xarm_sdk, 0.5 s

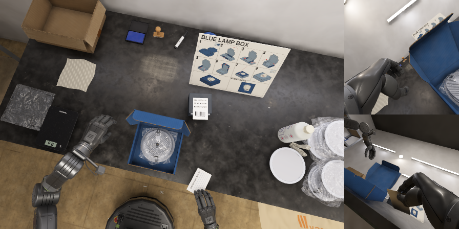R 457 -257 75, 81 49 -33, 28 17 95, 0, tips 16 42 123, 22 53 125, 4 51 125, -13 49 121, -28 49 109. L 645 173 248, 40 -13 -91, -90 15 -42, 40, tips 15 -19 124, 21 -74 126, 4 -74 126, -13 -75 121, -28 -77 109. Base. Camera 564 -107 1113, 22 5 -97, 23 -97 0
right.set_servo_cartesian([457.4, -257.2, 75.1, 109.0, 0.0, 120.9])
right.set_gripper_position(0)
right.move_thumb(15.9, 42.0, 123.4)
right.move_index(21.8, 52.9, 125.3)
right.move_middle(4.4, 51.0, 124.8)
right.move_ring(-12.8, 48.5, 121.3)
right.move_little(-27.9, 49.3, 109.4)
left.set_servo_cartesian([645.2, 172.9, 248.0, -155.1, -3.5, -101.0])
left.set_gripper_position(352)
left.move_thumb(15.0, -19.4, 124.1)
left.move_index(21.3, -74.0, 125.5)
left.move_middle(4.4, -74.1, 125.6)
left.move_ring(-12.5, -75.0, 121.3)
left.move_little(-28.1, -77.1, 109.2)
base.move(0.0, 0.0, 0.0)

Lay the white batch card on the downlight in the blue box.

right.set_servo_cartesian([496.3, -212.3, 152.6, 114.5, 0.1, 124.2])
right.move_thumb(16.9, 60.0, 116.4)
right.move_index(19.8, 41.9, 120.2)
right.move_middle(4.7, 45.6, 121.8)
right.move_ring(-12.3, 46.4, 120.3)
right.move_little(-28.0, 49.3, 109.4)
left.set_servo_cartesian([645.6, 173.0, 247.7, -155.1, -3.5, -101.0])
left.move_thumb(15.1, -19.3, 124.2)
left.move_index(21.3, -74.1, 125.5)
left.move_middle(4.4, -74.2, 125.6)
left.move_little(-28.0, -76.5, 109.1)
